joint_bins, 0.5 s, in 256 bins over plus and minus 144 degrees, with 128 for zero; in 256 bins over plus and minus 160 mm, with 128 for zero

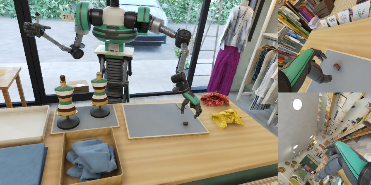R joints -13 13 47 132 99 -49 35, 383 -350 476, 54 83 17, 80 -56 22, 72, tips 15 -12 123, 15 105 124, 6 44 75, -10 40 66, -22 39 59. L joints 64 64 -90 76 42 -63 100, 496 521 81, 0 0 -100, -39 -92 0, 59, tips 15 -9 125, 24 -83 125, 6 -83 125, -10 -40 66, -21 -39 59. Torso joints 391. Base. Camera 1429 239 697, -88 -2 -48, -6 100 7

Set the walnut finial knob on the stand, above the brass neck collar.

128 128 128 128 128 128 128 190 128 128 128 128 128 128 128 128 128 128 128 128 128 128 128 128 126 128 126 127 129 127 159 128 128 128 128 128 128 128 127 128 128 129 128 128 128 128 128 128 128 128
